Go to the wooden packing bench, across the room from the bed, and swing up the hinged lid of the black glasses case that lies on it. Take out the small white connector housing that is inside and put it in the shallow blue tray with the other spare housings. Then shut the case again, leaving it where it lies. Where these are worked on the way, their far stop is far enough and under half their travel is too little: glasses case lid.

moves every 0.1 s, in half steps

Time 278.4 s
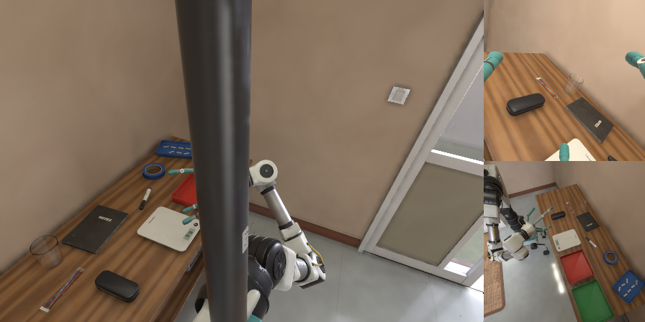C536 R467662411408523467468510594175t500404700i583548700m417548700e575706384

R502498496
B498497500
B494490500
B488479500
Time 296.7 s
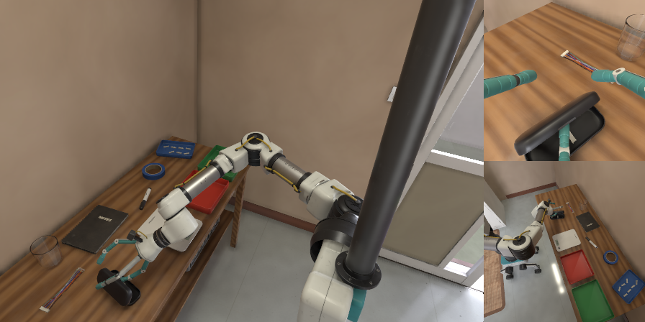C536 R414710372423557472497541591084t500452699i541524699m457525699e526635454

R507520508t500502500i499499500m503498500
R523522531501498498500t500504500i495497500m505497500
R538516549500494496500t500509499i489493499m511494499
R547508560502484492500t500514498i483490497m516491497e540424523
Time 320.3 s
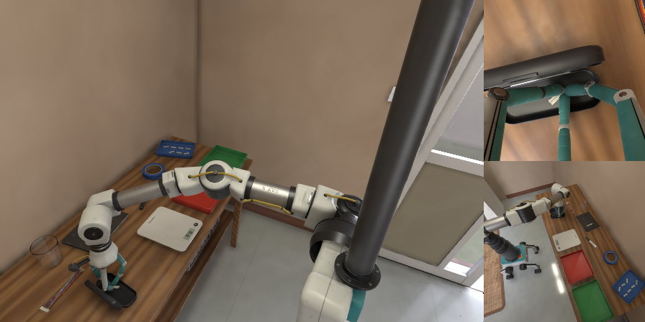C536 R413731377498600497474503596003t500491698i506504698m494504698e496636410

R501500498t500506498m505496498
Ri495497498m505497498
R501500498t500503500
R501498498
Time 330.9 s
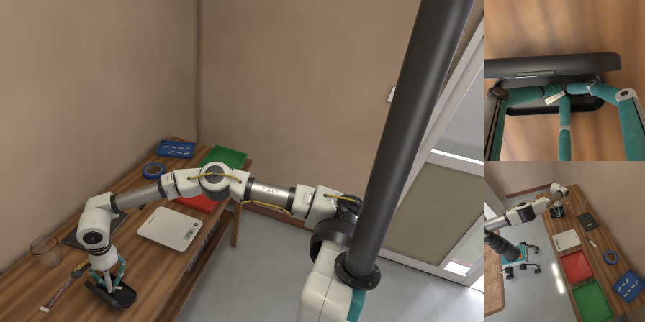C536 R414731376500600500456500590009t500489699i509505699m491506699e495637409

R504500497t500502500i498499500m501499500
Rt500504500i496498500m503497500
Rt500504500
Rt500499500i496498500m499500500
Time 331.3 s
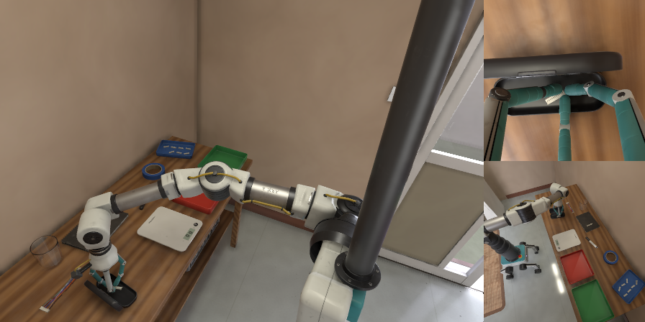C536 R414731376500600500456500590005t500490700i506504699m492506700e495637409

Ri496498500
Rt500503499i498499499m503498499
Rt500505499i498499499m505496499
hold
Ri497498499
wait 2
Rt500503499i499499499
hold
R501500498i499500500m503497499
Rt500502500i499500500
R501496498
R501492498m503498499
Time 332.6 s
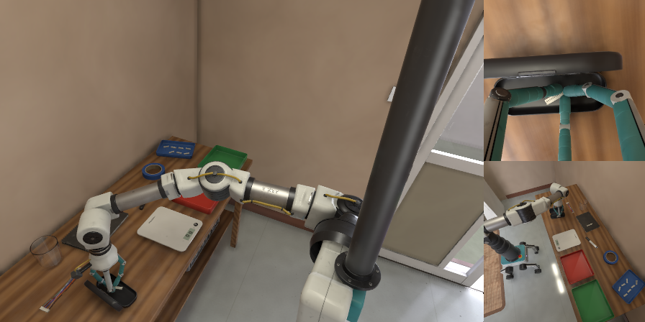C536 R414731376500600500456500590003t500490700i504503699m492505700e495637409

R501484498t500502499
R501480498
R501482498t500503499m503497499
Rm502498499
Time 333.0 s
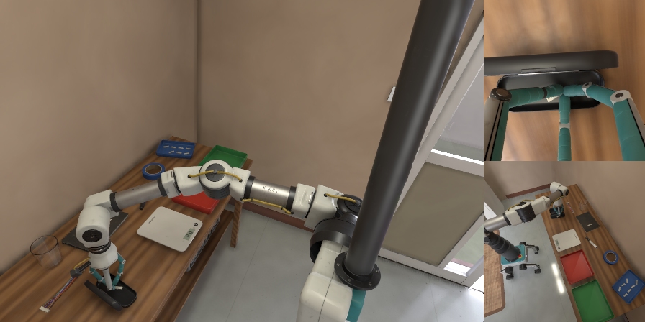C536 R414729376500600500456500590001t500492699i504502699m493504699e495635409

Rt500501500i499500500m501499500
Rt500504500i498499500m504498500
hold
Rt500504500i498498500
Rt500494500i506503500m495503500
Rt500492500i508504500m493504500
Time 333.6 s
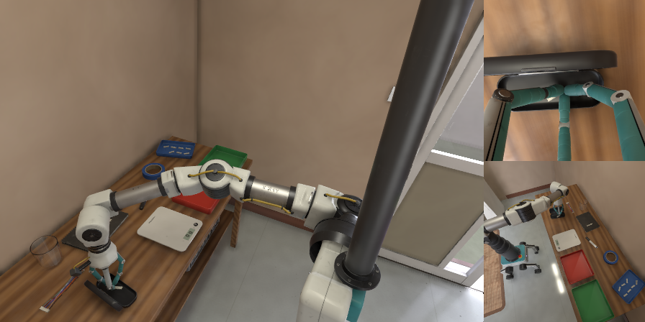C536 R414729376500600500456500590004t500491700i507504700m492505700e495635409

R501500498
Rm497502500
R501502498
hold
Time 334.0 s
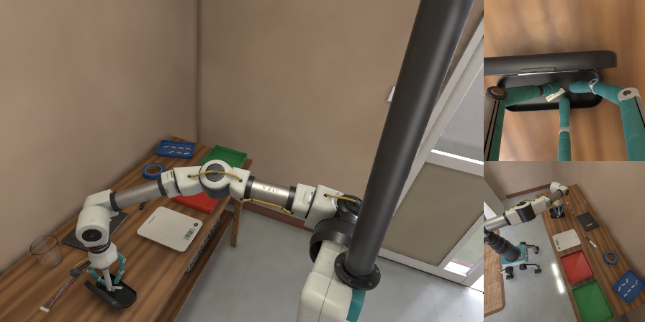C536 R414729376500600500456500590016t500486700i513507700m488507700e495635409

R501500498
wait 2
R502502496500494500500
R501506494500488500500
R501510494500488500500
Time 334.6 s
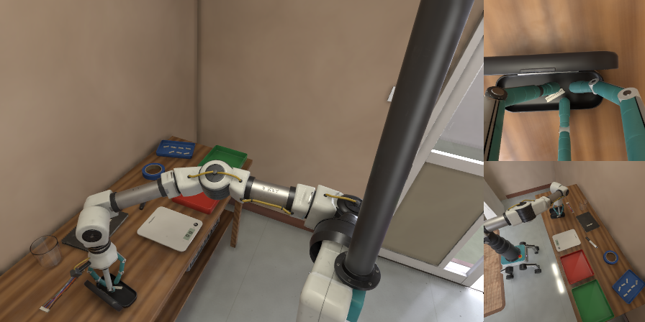C536 R414729376500600500455500589016t500486700i513507700m488507700e495636409

R503510495t500502499i498499499m502498499
R502508496t500502500i498499500m501499500
R504506497t500501500m501499500
R504504497
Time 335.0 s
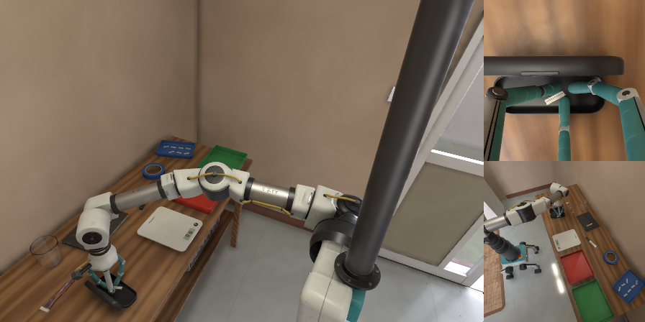C536 R414731376500600500451500587012t500488700i511506700m489506700e495637408

R506502496
Rt500505500i495497500m505497500
hold
Rt500505500i495497500m505497500
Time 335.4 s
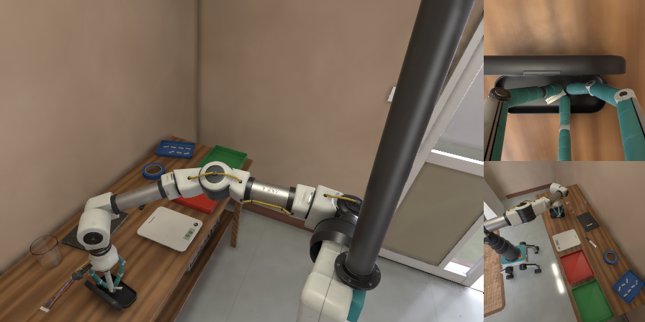C536 R414731376500600500451500587006t500490700i508504700m491506700e495637409

Rt500500499i495497500m500499500
Rt500504498i496498498m504496498
Rt500508497i492495496m509493496
Rt500509497m510493495
Rt500508498i495497498
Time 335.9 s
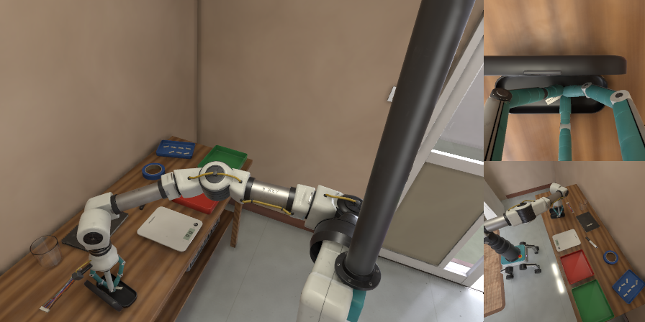C536 R414731376500600500451500587000t500493699i503502698m493505699e495637409

hold
Rm507493497
Ri495497498
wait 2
R501498498t500503499i497499499m504496499
R499492497t500501500i500501500m501500500
R499488497500498500500t500499500i501501500m499500500
R500486496i501500500m500500499
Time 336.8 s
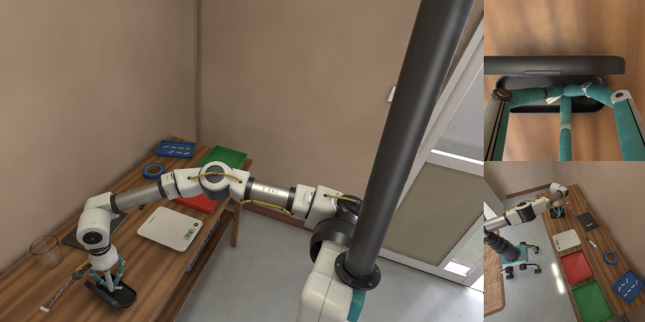C536 R414731376500600500451500587001t500493699i504502699m493506699e495637409

R504488495t500499500i501501500m499500500
R509492495t500493500i508504500m493503500
R513496495t500492501i509505501e502490505
R514496494i508505501m494502501
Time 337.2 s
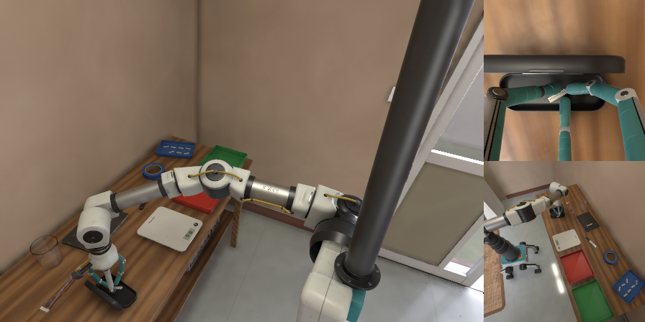C536 R415729375500600500451500587014t500487699i511506699m488508699e496635410

R515498492t500497500
R512498493
R510504494
R504506495t500501500i499499500m502499500
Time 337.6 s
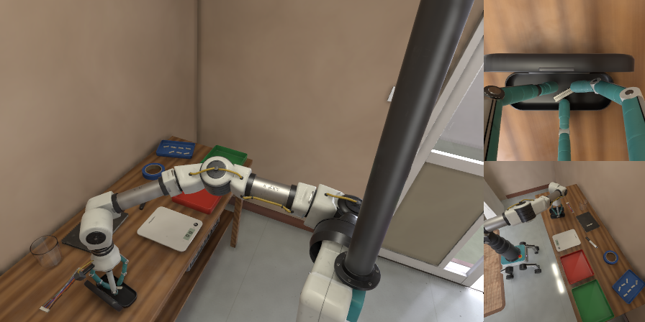C536 R417729375500600500451500587020t500484699i514508700m485508700e496633411

R503506495m501499500
R501506494t500502500i498499500m502499500
Rt500504499i495497498m505497498
R499504493t500507498i491495497m510494497
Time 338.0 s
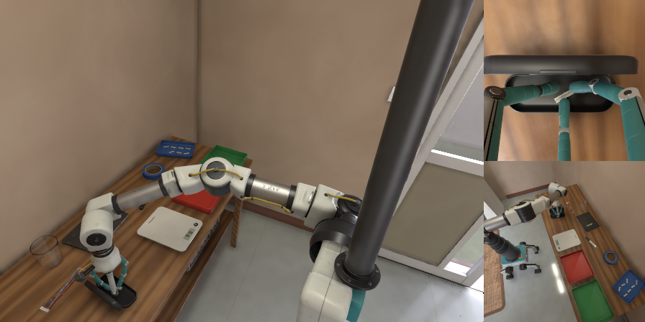C536 R417730374500600500451500587015t500486699i512507699m488507699e496634410

Rt500500501i500500501m501500500
R498504495t500497501m497502501
Ri505504502m495504502
Rt500499500i505503502
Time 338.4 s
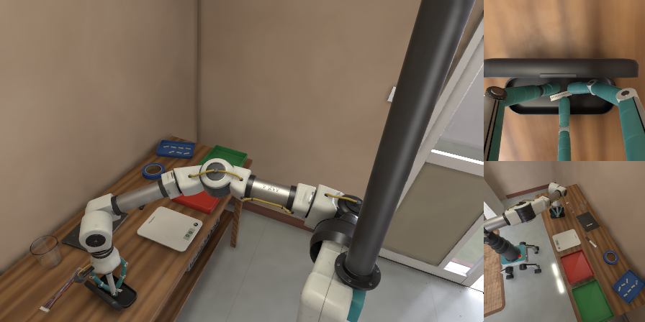C536 R417731374500600500451500587012t500486700i510506699m490506699e496635410

Rm497501501
R502498496i502501500m499501500
Rm499500500
hold
R504498497500496500500t500499500i501501500
R511498496500486500500i499500500
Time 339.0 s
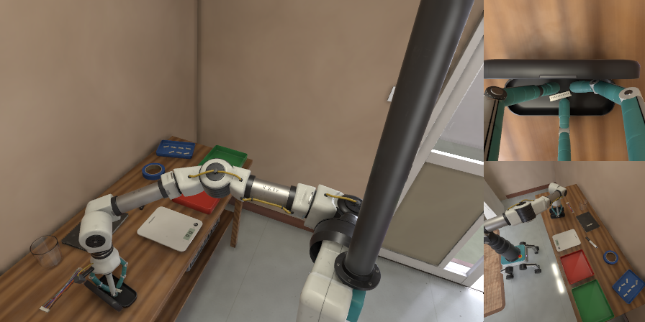C536 R417731373500600500450500587017t500486699i514508700m487508700e496635410

R513498495500480500500i499500500
R513500495500480500500
R509502495500484500500
R505504498
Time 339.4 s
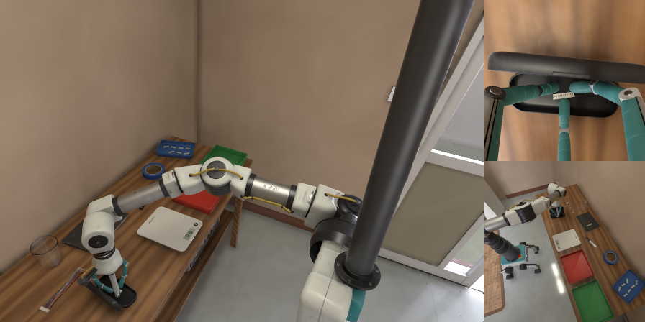C536 R418731373500600500442500581017t500485700i513508699m487508699e496634411

R503506499
Ri500499500
hold
hold
Rt500502499i498498499m502499499
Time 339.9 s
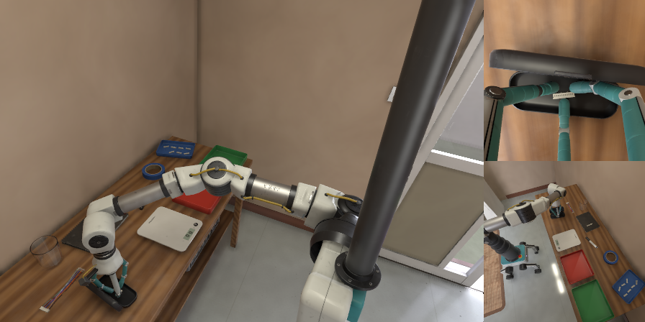C536 R418731373500600500440500580017t500485699i513508699m487507699e496634411

R503502499500500500500t500506498i493495497m508496497
R503500499t500507498i491495497m509495497
R503496499499500502500
hold
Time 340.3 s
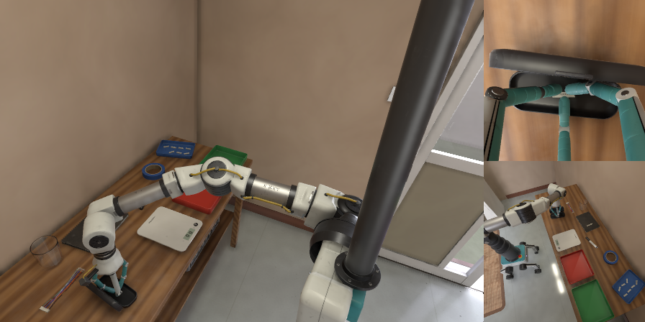C536 R418731373500600499440500580007t500490698i508503697m491506698e496634412

Rt500503499i496499499
Rt500503499i496499499m506497498
hold
Rt500500501i498501500m503498500
hold
Ri498500500
Rt500502500i496499500m505497499
Rt500504499i495498499m507496498
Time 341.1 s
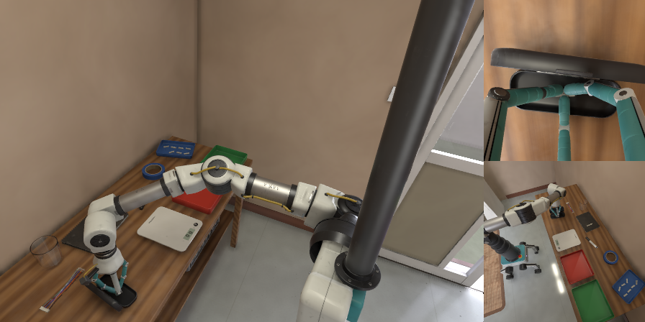C536 R418731373499600499440500580004t500491698i507502698m491505698e497634412

Ri494498499
Rt500504499i494498498m508496498
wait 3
R501498498t500503499i495499498m506496498
R501494498t500499500i499501500m502499499
R503492499497500501500t500495501i504504501m498501500
R504490502496500503500t500494501i505505501m496502501
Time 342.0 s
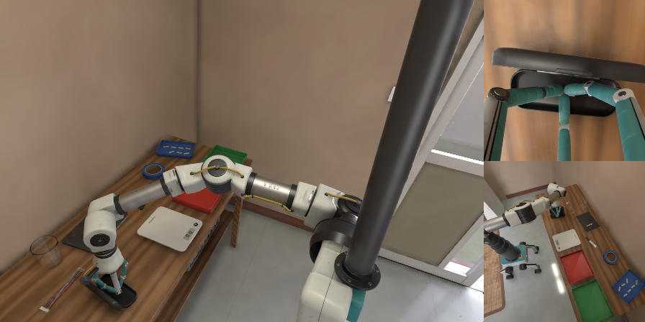C536 R418730373499600498440501580006t500490699i508504699m492505698e497633413

R504492506495498502500i506504501
R505492509494498504500i503502501m497502501
hold
R503496504
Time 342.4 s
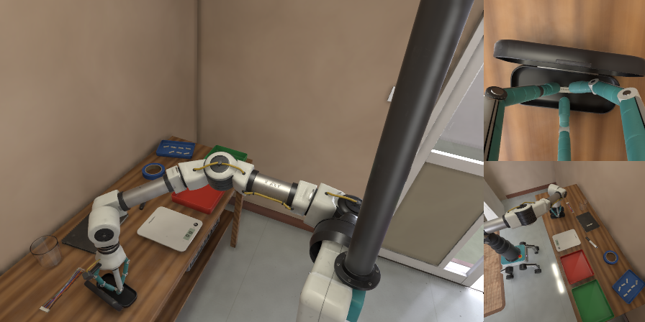C536 R419730375497600495440502580014t500487699i512507700m488507700e498633416

hold
hold
R504500497500506500500
R505502498501510498500
R505506498
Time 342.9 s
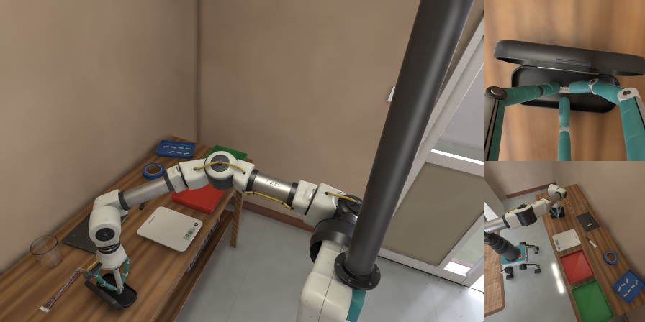C536 R419730375497600495441502581014t500487699i512507700m489507700e498633417

R503506499
R502506496500502500500
R500506496
R499508493i499500500
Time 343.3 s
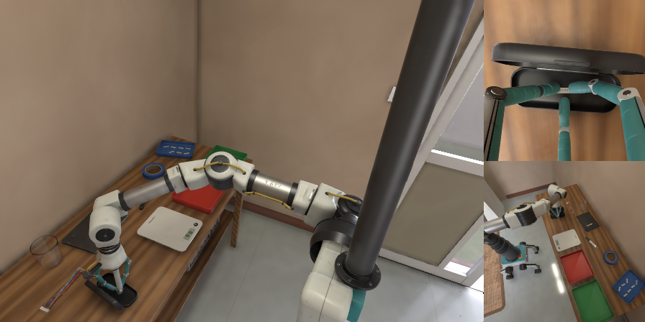C536 R419730375497600495443502582014t500487699i512507699m488507700e498633417

R498510490
R499510488
R498510490
R498502490
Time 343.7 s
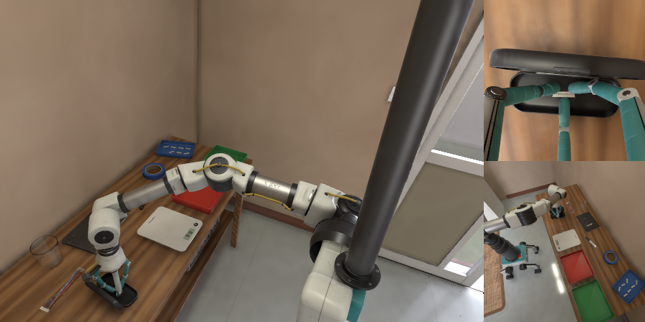C536 R419731374497600495443502582014t500486699i511507699m489507699e498634416

R498502490503500499500
R498502490i501500500
R498502490503500499500
R500502491503500499500m500499501
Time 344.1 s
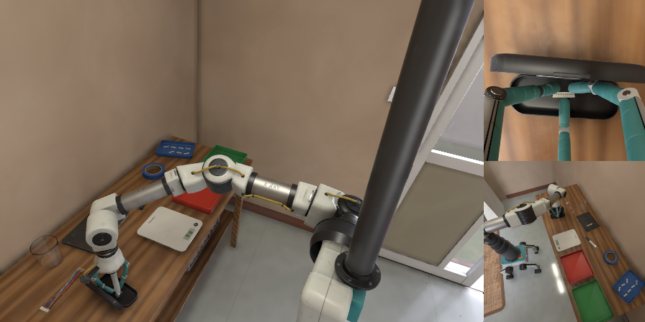C536 R418731373498600497443502582014t500486699i512507699m488507699e497634414

R501502494
Rm501499501
hold
hold
hold
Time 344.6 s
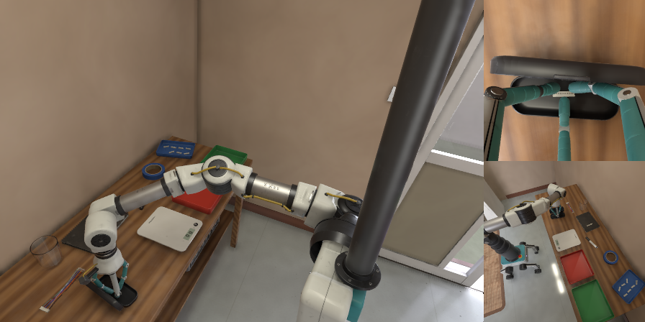C536 R418731372498600497444501583014t500486699i512507699m489506699e497634413

R501500498500504500500
R503498499500510500500m499500500
R503498499501514498500
R504498500503514499500
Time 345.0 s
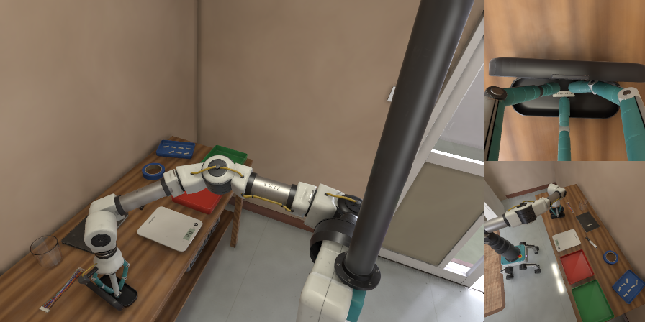C536 R418731373499600498448501585014t500486699i512506699m489506699e497634413

R504496502
R504496502m499500501
R504496502m499500500
hold
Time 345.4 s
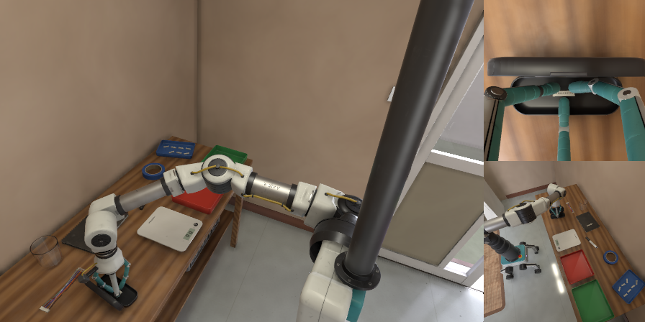C536 R419731373499600499450501587014t500486699i512507699m488506700e497633413

R503494499m500500499
R501490498t500502500i498499500m502499500
R501488498t500503499i495498498m505498498
R502490501t500501500i498499500m501500500
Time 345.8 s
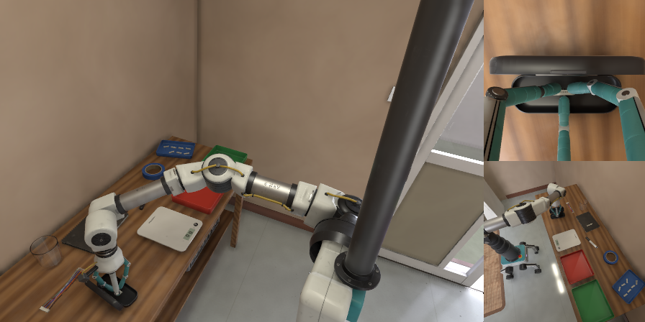C536 R419730373499600499450500587009t500489699i509505698m491505698e497633413

R504492502t500502499i497498499m503499499
Rt500506498i493496498m507496498
R504498502t500501500i499500500m501500500
Rt500503500i496498499m504498499
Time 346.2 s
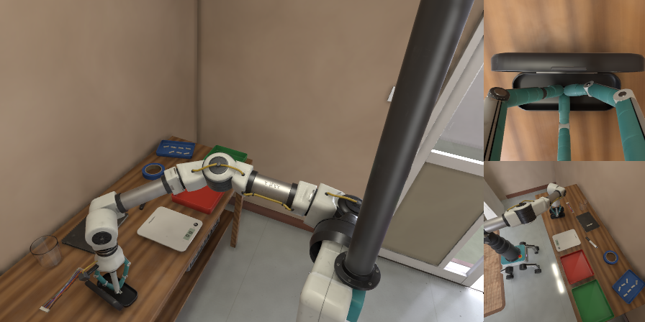C536 R419729374499600499450500587002t500491698i506503698m494504698e497632414

Rt500496502i504503502m496503502
hold
Rt500497501
hold
Ri501500500
hold
R501498498498498499500
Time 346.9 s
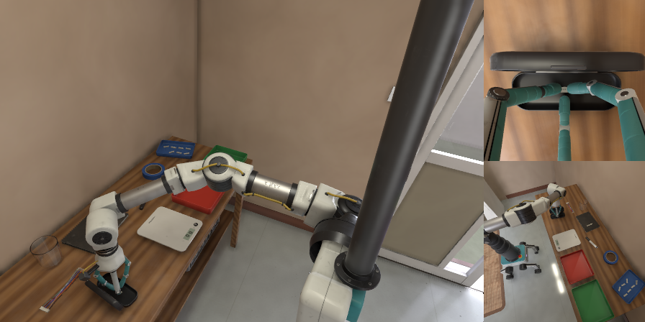C536 R419730374499600499450501587010t500489699i510506700m491506699e497632414

R501500498497492501500
R503502499495490502500
R503506499
R503506499496494503500
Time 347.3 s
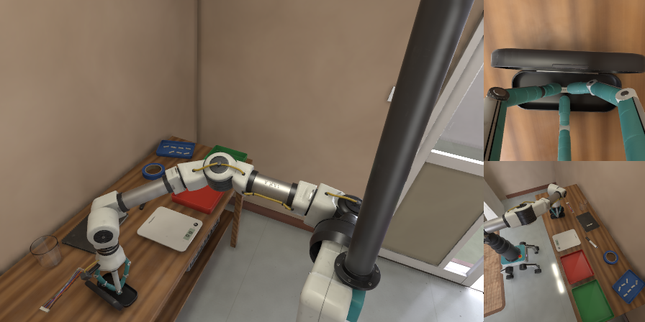C536 R419730374498600496447502585010t500489699i510505699m491506699e498633416

R502506496
R500508496
R499508493
R498508490503500499500
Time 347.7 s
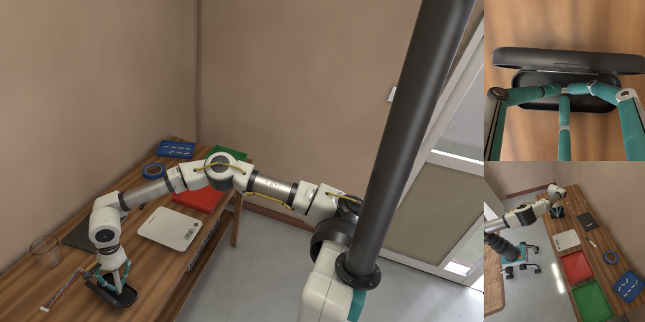C536 R419730374497600496446502584009t500489699i509506699m491506699e498633416

R497508488
R496508485504500497500t500499501
R496510485504500497500i502499501
R497508488i502500501
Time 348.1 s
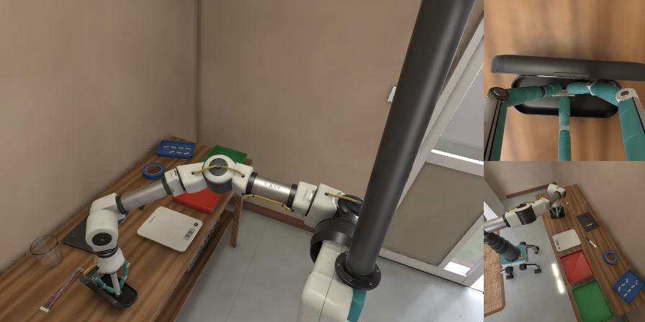C536 R418731373498600497446502584010t500488700i510505699m490506699e497634413

R499502493
Ri500501500m500499500
hold
Ri499501500
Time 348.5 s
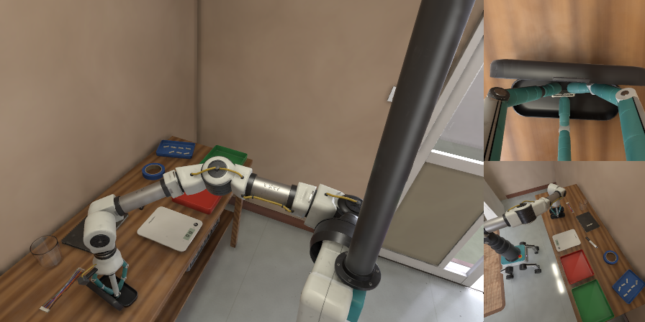C536 R418731372499600498446501584011t500488700i511506700m490506699e496635412

hold
Rt500504500i497499500m502498500
Rt500506500i495497500m500499500
hold
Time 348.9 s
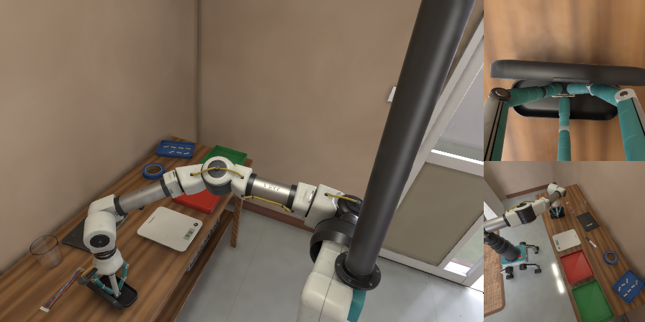C536 R418731372499600497446501584008t500491700i509505700m490506700e496635412

R503502499t500500499i495497500
Rt500503499i498499499m502499499
Rt500507497i494497497m507496497
Rt500510497i492497496m510495496
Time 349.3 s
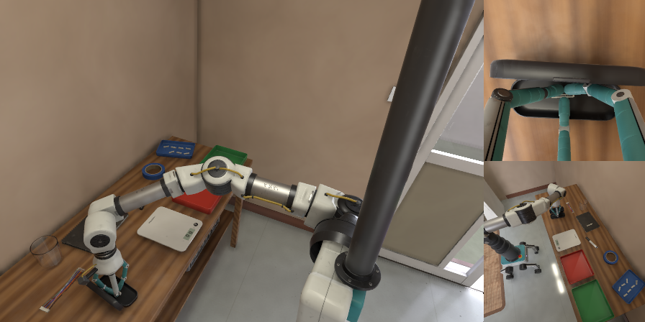C536 R418731372499600497446501584005t500492700i507503700m490506699e497635413

Ri491497497
Rt500506498m508495497
hold
hold
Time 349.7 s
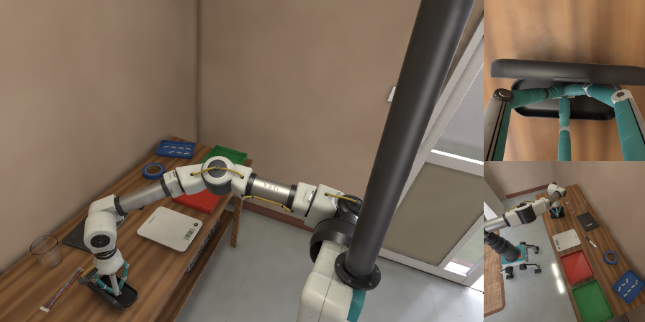C536 R418731372499600498446501584002t500495699i505503699m490506699e497635413

R501496498
R501492498
R503486499
R504480502
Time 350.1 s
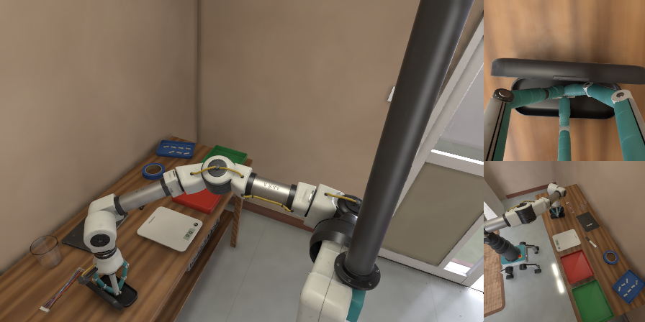C536 R418730372499600498446501584002t500495699i505503699m490506699e497634413

R505478503
R505478504
R504482502
R502488501
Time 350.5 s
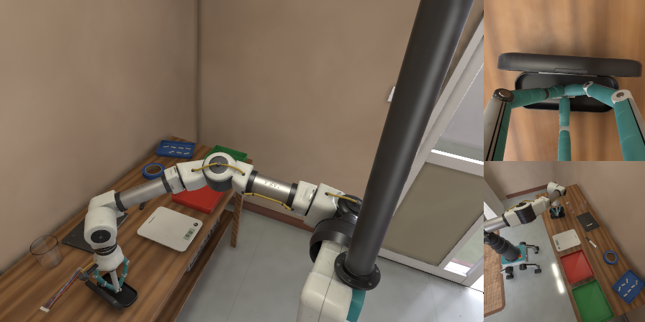C536 R419727373499600498446501584002t500495699i505503699m490506699e497632414

hold
hold
hold
R504482502
R506466505i491498497m508494497
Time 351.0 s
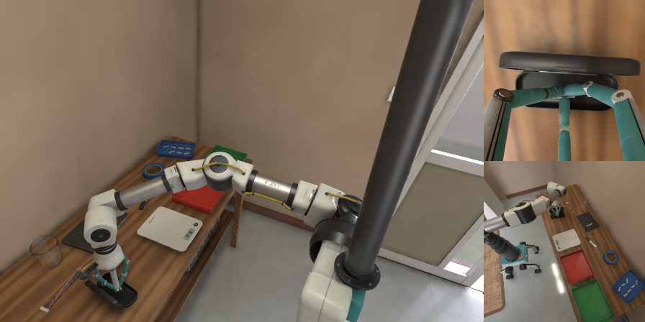C536 R419727373499600498446501584002t500495699i505503699m490506699e497632414

R513444515494500504500
R517430524488500507500e530458559
R523414535481500511500t500506498i492495497m509495497
R527408542479500512500
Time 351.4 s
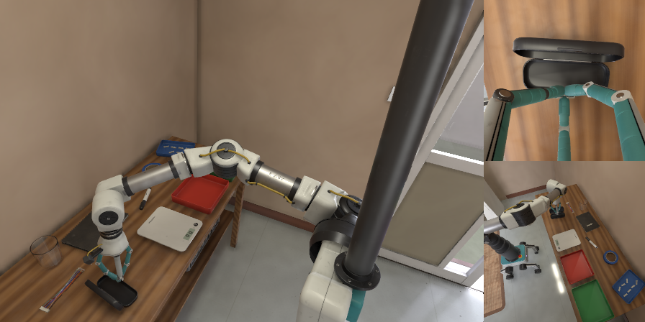C536 R421717376496600493446504584002t500495699i505503699m490506699e502625422

R522428533
R514458518
R505482503
hold
